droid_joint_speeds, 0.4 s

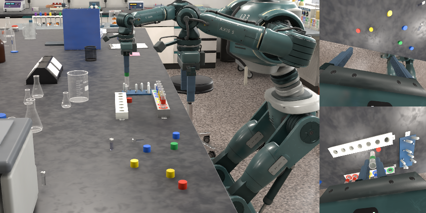R joints 95 45 -98 82 -86 86 -144, 535 -276 157, 0 0 -100, 0 -100 0, 19. L joints 106 83 -90 101 95 -105 18, 387 458 253, 0 -1 -100, -1 -100 1, 110. Torso joints 296. Base. Camera 600 1770 613, -10 -95 -29, -99 10 0

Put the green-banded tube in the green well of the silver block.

[0.08, 0.78, -0.06, 0.94, -0.09, 0.00, 0.16, 0.90, -0.01, 0.00, -0.01, 0.00, 0.00, 0.01, 0.00, 0.00, 0.005, 0.000, 0.000, 0.000]
